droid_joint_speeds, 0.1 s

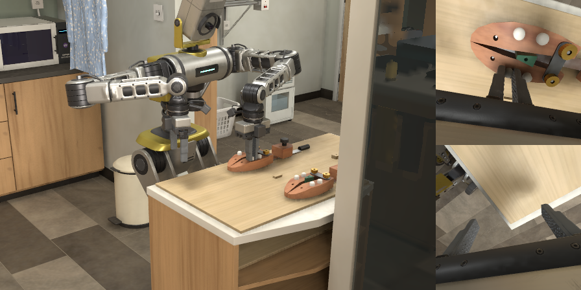R joints 106 87 -98 130 -84 96 -18, 307 -337 109, 0 0 -100, 87 -49 0, 106. L joints 97 -7 -101 75 -80 80 -110, 411 -110 58, 0 -1 -100, 16 99 -1, 13. Torso joints 376. Base. Camera 1502 -1495 712, -63 70 -33, 74 67 1

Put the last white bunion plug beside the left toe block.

[0.00, 0.00, 0.00, 0.00, 0.00, 0.00, 0.00, 0.03, 0.01, 0.00, 0.00, 0.01, 0.01, 0.00, 0.01, 0.79, -0.001, 0.000, 0.000, 0.00]
